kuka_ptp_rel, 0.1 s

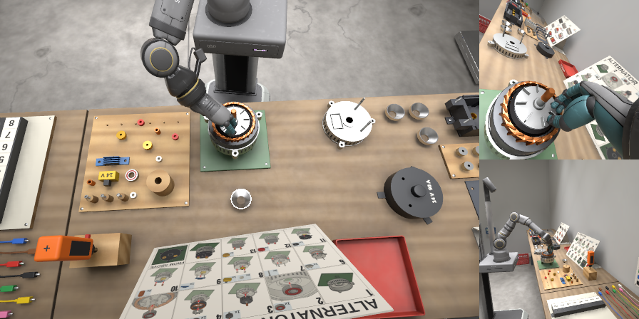R joints -10 27 -26 103 -115 -61 77, 500 39 125, -6 14 -99, 58 81 8, 13, tips 13 26 104, 20 52 106, 6 52 105. Torso joints 571. Base. Camera 784 94 674, -35 -2 -94, -9 100 1

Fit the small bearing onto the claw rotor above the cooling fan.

PTP_REL {A1 -0.18, A2 -0.99, A3 -0.48, A4 -0.35, A5 -1.00, A6 -0.76, A7 1.20}
GRIP(17.3)
SET_thumb({thumb_x 0.0, thumb_y -4.1, thumb_z 0.0})
SET_index({index_x 0.0, index_y 3.7, index_z 0.0})
SET_middle({middle_x 0.0, middle_y 4.2, middle_z 0.0})
